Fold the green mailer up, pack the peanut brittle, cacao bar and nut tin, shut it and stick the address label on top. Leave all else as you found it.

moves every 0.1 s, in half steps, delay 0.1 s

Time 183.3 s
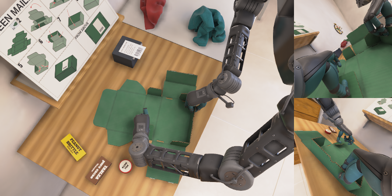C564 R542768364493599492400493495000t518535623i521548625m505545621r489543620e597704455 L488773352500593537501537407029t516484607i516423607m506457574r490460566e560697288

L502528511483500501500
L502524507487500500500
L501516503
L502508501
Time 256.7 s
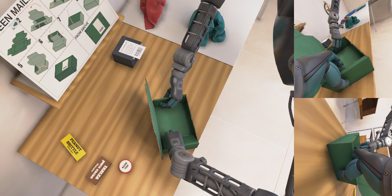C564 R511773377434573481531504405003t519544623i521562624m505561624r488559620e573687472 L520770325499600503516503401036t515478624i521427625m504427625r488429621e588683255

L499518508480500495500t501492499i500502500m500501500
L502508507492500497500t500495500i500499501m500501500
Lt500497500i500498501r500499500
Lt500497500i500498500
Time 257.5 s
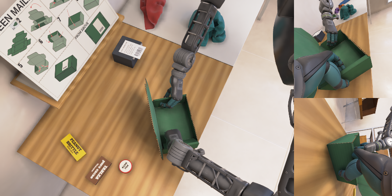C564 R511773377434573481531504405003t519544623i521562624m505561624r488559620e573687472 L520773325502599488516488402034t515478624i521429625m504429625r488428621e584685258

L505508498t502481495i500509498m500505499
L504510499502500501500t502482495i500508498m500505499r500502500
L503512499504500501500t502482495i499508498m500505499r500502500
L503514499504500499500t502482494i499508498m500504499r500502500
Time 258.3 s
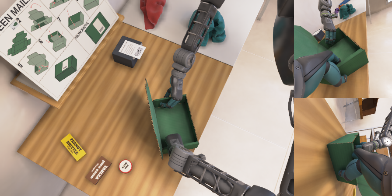C564 R511773377435573481531504405003t519544623i521562624m505561624r488559620e573687472 L520776322501599489516489402006t516463621i521443622m504440623r488433621e585684257

L502508505t502481493i500507498m500503500
Lt502480492i500510497m500504499r500503499
Lt502478491i499511496m500505499r500503499
Lt502477490m500506498
Lt502475489i499512495
Lr500501500
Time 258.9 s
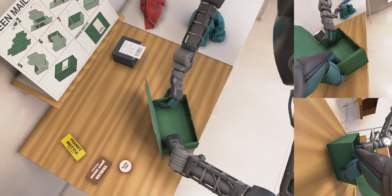C564 R511773377435573481531504405003t519544623i521562624m505561624r488559620e573687472 L520776321501599489516489402004t516462622i521443623m504442623r488438620e585684257

Lr500501500
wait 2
L503508503504502512500i500511496m501506497r500501500
L506508502508504526500
L506506502510506533500
L504506501510506533500
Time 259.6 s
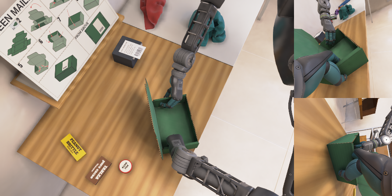C564 R511773377435573481531504405003t519544623i521562624m505561624r488559620e573687472 L520776321492599492515494401004t516461622i521443623m504442623r488439620e588683255

L504506501510506533500
L502504501509506535500t501477489i499512495m500507496r500501500
L502504501509506535500
R506522506499498508500 L502504501510504533500
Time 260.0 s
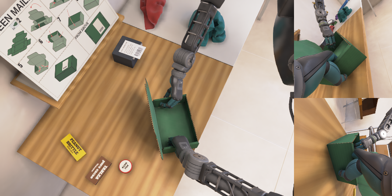C564 R511773377435573481531504405003t519544623i521562624m505561624r488559620e573687472 L520775321468595501511504401004t516461622i522443623m504442623r488440620e594680252

R509522505494496506500 L500504500509504530500
R506524506489496507500e412438487 L497502501507504528500e569532545
R504526514487498508500e416438473 L498502499507504528500
R506528515483498507500e431452466 L501506498509506530500t501478490m501509495r500501500
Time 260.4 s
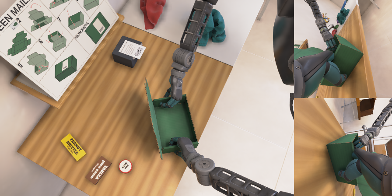C564 R511774377435573478531499405003t519542623i521561624m505560624r488558620e565681472 L520775321449586508506513401004t516461622i522443623m504442623r488440620e603681255

R505530516483496507500t501529485i499487495m500495498 L499508497509508530500
R504530518480494508500 L499512496509508530500
R502532518478492507500r500498500 L501520496507510528500t496476490m500508496r500501500
R502534520476492509500e496516467 L501528496505512527500t499473487m500504498
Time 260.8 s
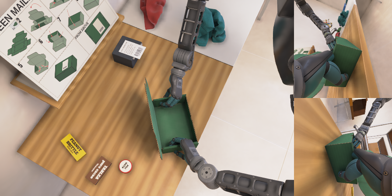C564 R511774376437572472528487405004t518540623i521559624m505560624r488560621e555673468 L519774321436576516500521402004t521463623i522444623m505443623r488441620e615688267

R502536518480492510500e509528474 L502532494505512527500
hold
R502534518493492514500 L506536494505508516500m500503499r500501500
Rt503531484
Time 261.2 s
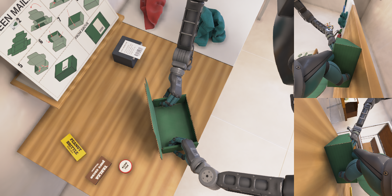C564 R511774376438570465527477407005t517540624i521559623m505560624r487561622e554673467 L518773322431570518496522402005t525465623i521445622m505444622r488441620e617690271

hold
Rt502527487i499491497m500496498 Lt493475490i499507498m500501500r500501500
Rt501523491i499494498m500498499r500496499 L509540492509506511500t492479492i499504499m500500501
R502536518t501520492i500495499r500497499e513528481 Lt491482494i499502500m500499501r500500501
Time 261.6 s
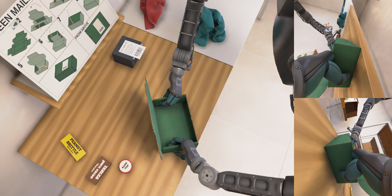C564 R511774376438570464527476407005t517540624i521559623m504560624r487561622e554673467 L518773322430569518494520402005t526465623i521445622m504445622r488442620e617689270

R502538518t501518493i500496499m500499499e515530482 L509542492t491484495
R502540518t500517494i500497499e513528479 L509544492t491486496i500502500m500499500
Rt500516494i500497499m500500499 L509546492t491486496i500501500r500501500
R502542518t500515495i500498500r501498499 Lt492486496
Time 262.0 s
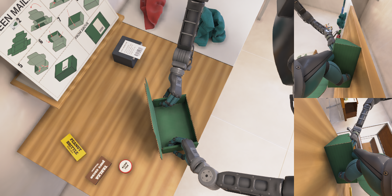C564 R511774376438570464527476407007t516539624i520560624m504561624r487561622e556674467 L518773322430569519493521402008t525467624i520443623m504444623r488442621e617690270

Lt493486496
Rt501515495 Lt493487496m500499501
Rt501515495
Rm500500501r500499500 Li500502499m500499500
